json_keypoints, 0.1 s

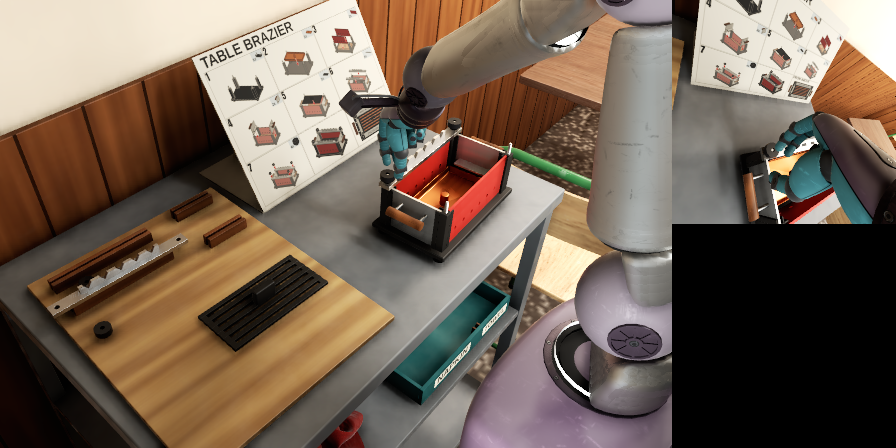R 483 -115 163, -3 -2 -100, 83 -56 -2, 27, tips 15 26 124, 24 68 126, 6 68 125, -10 40 66, -21 39 60. Base. Camera -28 526 738, 54 -53 -65, -71 -71 0
{"arm": {"points": [487.1, -112.5, 282.9, 463.6, -101.7, 163.3, 502.6, -128.4, 162.6], "thumb": [15.1, 25.6, 124.2], "index": [23.6, 67.8, 125.7], "middle": [6.4, 67.9, 125.0], "ring": [-9.6, 39.9, 66.1], "little": [-21.3, 39.3, 59.6]}, "base": [0.0, 0.0, 0.000]}

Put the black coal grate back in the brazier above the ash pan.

{"arm": {"points": [499.0, -36.1, 282.3, 474.8, -28.0, 162.6, 518.7, -47.4, 162.0], "thumb": [15.4, 24.8, 124.7], "index": [23.6, 68.0, 125.7], "middle": [6.3, 67.8, 125.1], "ring": [-9.6, 40.0, 66.4], "little": [-21.0, 39.3, 60.0]}}
